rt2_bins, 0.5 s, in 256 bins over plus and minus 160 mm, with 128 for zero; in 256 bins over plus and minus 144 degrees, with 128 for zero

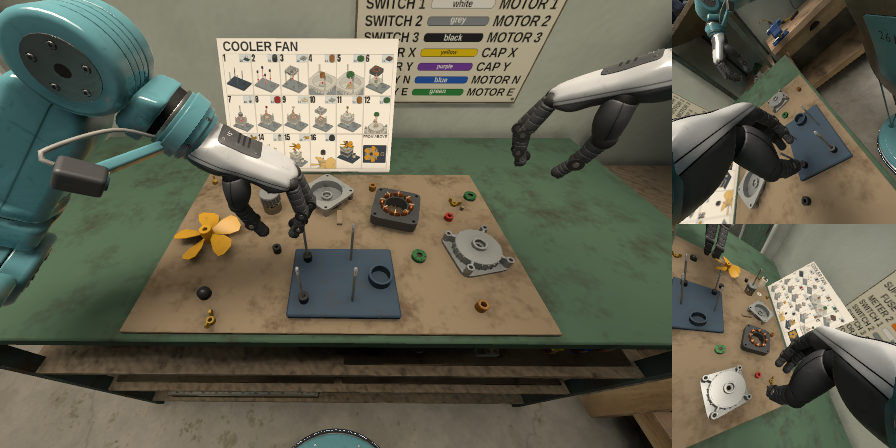R 494 -288 202, 0 0 -100, 71 70 0, 30, tips 15 24 124, 23 69 125, 6 69 125. L 416 78 153, -1 -2 -100, -14 99 -2, 25, tips 15 -27 124, 24 -67 125, 7 -67 125. Base. Head 0 48. Camera 200 0 399, 67 0 -74, 0 -100 0

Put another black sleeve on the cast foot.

0 128 128 128 128 128 128 174 128 128 128 128 128 128 128 128 128 176 155 85 128 127 144 188 128 128 128 128 128 128 128 128 128 128 128 128 128 128
